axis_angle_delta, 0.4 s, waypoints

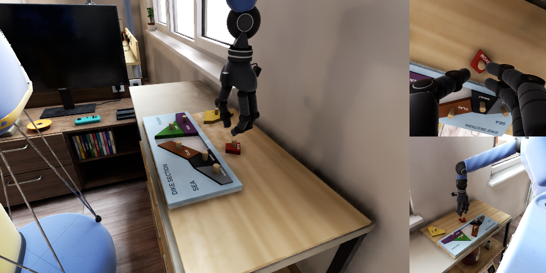R 702 -319 95, -1 0 -100, 19 -98 -1, 24, tips 0 -24 176, 15 22 178, -15 23 178. Camera 379 -801 388, 38 78 -50, 90 -43 1

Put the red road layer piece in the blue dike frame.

position: 0.2 -0.2 -4.4; rotation: -0.30 -0.91 -0.28 0.7; gripper: 2.5; thumb: 0.0 0.0 0.0; index: 0.0 0.0 0.0; middle: 0.0 0.0 0.0
